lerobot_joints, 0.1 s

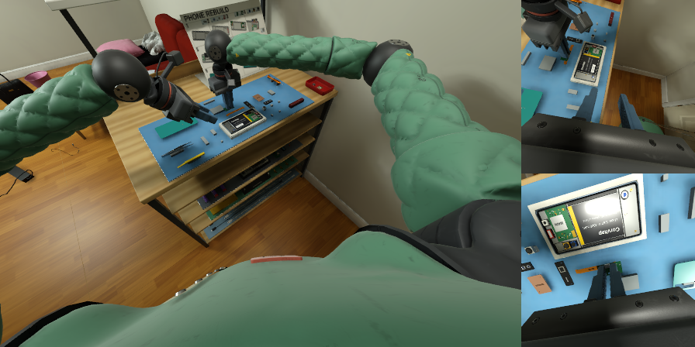R joints 85 31 -87 99 -95 91 44, 781 -42 59, 0 -1 -100, -41 91 -1, 8. L joints 69 49 -64 137 74 -67 20, 580 31 175, 28 -61 -74, -91 -41 0, 38. Torso joints 579. Base. Camera 132 -16 506, 53 -13 -83, -24 -97 0
{"right_j1.pos": 85.1, "right_j2.pos": 31.2, "right_j3.pos": -87.3, "right_j4.pos": 99.5, "right_j5.pos": -94.7, "right_j6.pos": 90.9, "right_j7.pos": 43.9, "right_grip.pos": 8, "left_j1.pos": 69.4, "left_j2.pos": 49.1, "left_j3.pos": -63.7, "left_j4.pos": 137.3, "left_j5.pos": 73.9, "left_j6.pos": -66.8, "left_j7.pos": 20.0, "left_grip.pos": 35, "t1.pos": 579.4, "forward.pos": 0.0, "left.pos": 0.0, "turn_left.pos": 0.0}

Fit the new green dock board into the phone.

{"right_j1.pos": 84.6, "right_j2.pos": 31.6, "right_j3.pos": -86.8, "right_j4.pos": 101.5, "right_j5.pos": -95.0, "right_j6.pos": 91.4, "right_j7.pos": 60.0, "right_grip.pos": 7, "left_j1.pos": 69.4, "left_j2.pos": 49.1, "left_j3.pos": -63.7, "left_j4.pos": 137.3, "left_j5.pos": 73.9, "left_j6.pos": -66.8, "left_j7.pos": 20.0, "left_grip.pos": 35, "t1.pos": 579.4, "forward.pos": 0.0, "left.pos": 0.0, "turn_left.pos": 0.0}
